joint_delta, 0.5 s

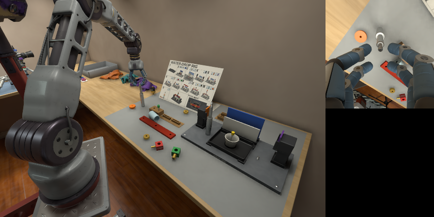R joints -54 36 85 0 59 77, 670 507 950, 1 1 -100, 92 -40 0, 26, tips 18 -21 147, 18 22 147, -18 21 147, -18 -21 147. Torso joints 353. Base. Camera 489 -401 1291, 30 80 -52, 92 -38 -6

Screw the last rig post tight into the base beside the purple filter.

R502520513505470496490t500506500i500495500m500495500r500505500 B500500500
